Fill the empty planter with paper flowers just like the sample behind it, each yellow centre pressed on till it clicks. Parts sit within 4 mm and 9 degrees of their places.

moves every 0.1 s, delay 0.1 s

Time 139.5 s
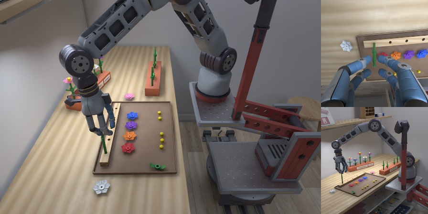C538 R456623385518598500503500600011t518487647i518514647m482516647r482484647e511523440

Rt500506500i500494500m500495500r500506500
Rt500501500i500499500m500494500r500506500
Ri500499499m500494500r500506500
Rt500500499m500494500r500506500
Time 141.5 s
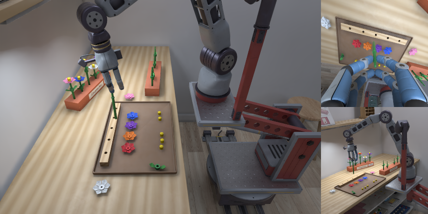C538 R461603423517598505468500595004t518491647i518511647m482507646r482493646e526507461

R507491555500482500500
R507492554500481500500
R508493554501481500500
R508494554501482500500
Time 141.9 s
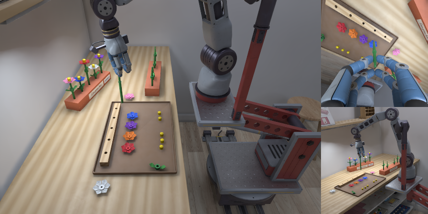C538 R464600447514599509443501582004t518491647i518511647m482507646r482493646e535502471

R508494555501482499500
R509495555501482499500
R510496554501482500500
R511497554500482500500
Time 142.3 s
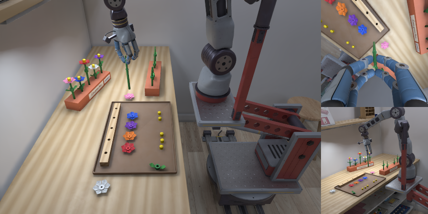C538 R468598471512598513424501564004t518491647i518511647m482507646r482493646e544499479

R512498554500481500500
R513499554501481500500
R514499554501482500500
R515502553501482500500
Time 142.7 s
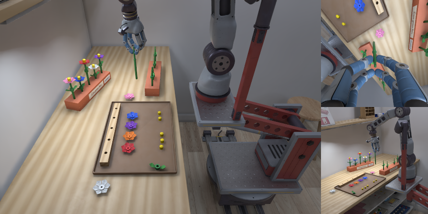C538 R473597495508599515409501541004t518491647i518511647m482507646r482493646e553497483

R517504553501482500500
R518506552501482500500
R519508551501483500500
R519510545501487500500
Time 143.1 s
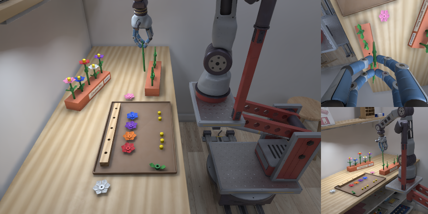C538 R481599517503599517401500516004t518491647i518511647m482507646r482493646e560497485

R518512538500491500500
R515514529500495500500
R511514521501498499500
R506511512501499500500
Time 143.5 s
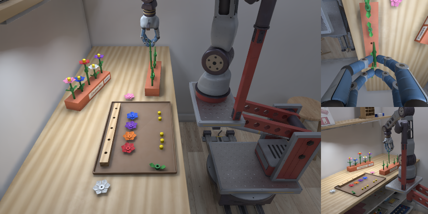C538 R488605533501599517400500504004t518491647i518511647m482507646r482493646e561497486

R503508506
R502504502
hold
hold
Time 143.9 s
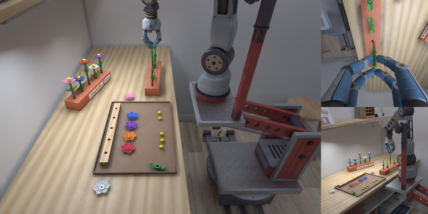C538 R489607535500598517400500503004t518491647i518511647m482507646r482493646e560497487

hold
hold
R501502500
R504504500500500501500
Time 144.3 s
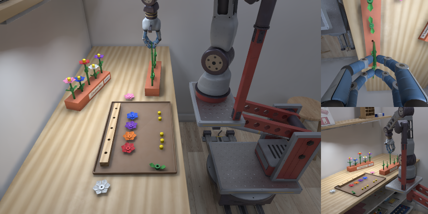C538 R489607535500598517400500503004t518491647i518511647m482507646r482493646e560497487

R506506500
R506506499500500501500
R504506499500500501500
R502505500
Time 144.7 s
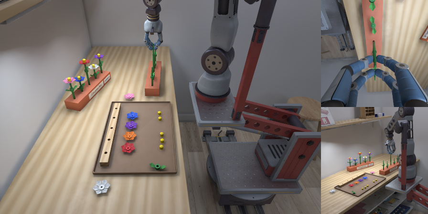C538 R491610535499598517400498503004t518491647i518511647m482507646r482493646e561497486

R500506500
R500506500
R500507500
R500508500
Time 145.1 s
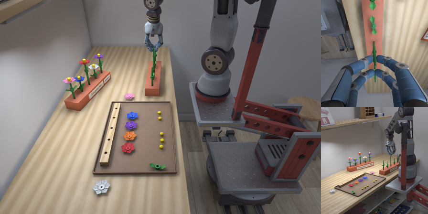C538 R491612535499598517400498503004t518491647i518511647m482507646r482493646e560497487

R500509500
R500510500
R500511500
R500510500
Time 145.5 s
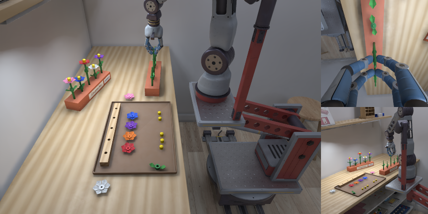C538 R491617535499598517400498503004t518491647i518511647m482507646r482493646e558497488

R500507500
R500504500
R500502500
hold
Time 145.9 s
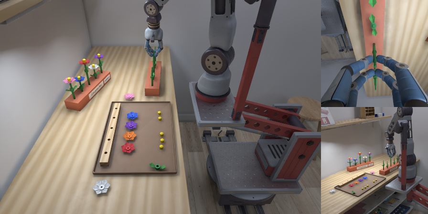C538 R491619535499598517400498503004t518491647i518511647m482507646r482493646e555497489

hold
Rt500502500i500495499
R500499500t500501500i500498500m500499500r500501500
R500498500t500500499i500501500m500501500r500499500
R500498500t500500499
R500495500t500499500i500501500m500501500r500499500
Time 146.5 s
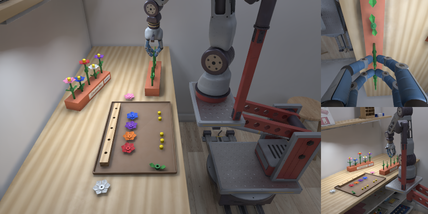C538 R491619535499598517400498503006t518490647i518512648m482508646r482493646e556497489

R500491500t500499500i500501500m500502500r500498500
R500484500t500496500i500503500m500504500r500496500
R500480499t500493499i500506499m500507500r500492500
R500481496t500491499i500509499m500510500r500489500
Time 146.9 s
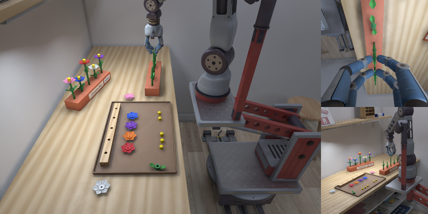C538 R491614535499598518400498503011t518487647i518514647m482510646r482490646e558497488

R500486492t500490500i500510500m500512501r500487501
R500491482t500489501i500511500m500513501r500487501
R500496471500499500500t500491501i500509500m500511501r500489501
R499501460500498500500t500494500i500505500m500507500r500493500
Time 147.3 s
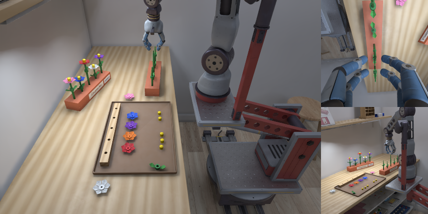C538 R491608529499598518400498503034t518475647i518525647m482523647r482476647e564496485

R498503452500498500500m500504500
R498506447500497500500
R498507446500496500500
R498509446500496500500
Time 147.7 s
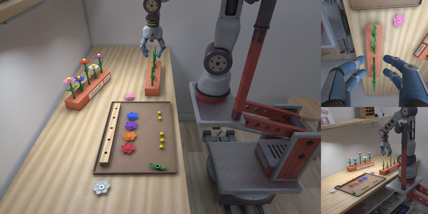C538 R491610508498598519400498499042t518471647i518528647m482529647r482471647e569496483

R498510445500496500500
R498511445500496500500
R497511445500496500500
R497511445500496499500
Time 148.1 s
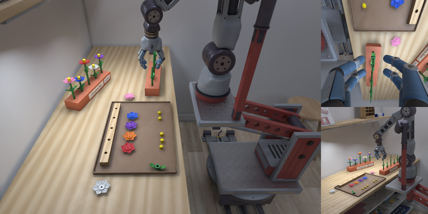C538 R490614485497598520400498493042t518471647i518528647m482529647r482471647e567496483

R498511445500496499500
R498512446500496500500
R499512446500496500500
R499513445500496500500
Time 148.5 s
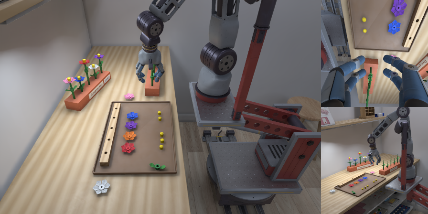C538 R489619462496598522401499487042t518471647i518528647m482529647r482471647e558497480

R500513445500496500500
R500513446500496500500
R501513446500497500500
R502514446500497499500
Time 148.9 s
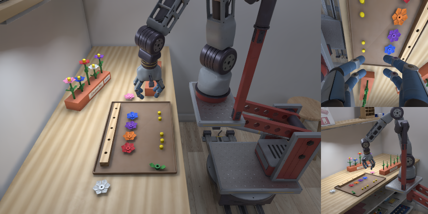C538 R489624438495597523402499481042t518471647i518528647m482529647r482471647e548499469

R503514446500496499500
R503514447500496500500
R504515447500496500500
R506515447500496500500
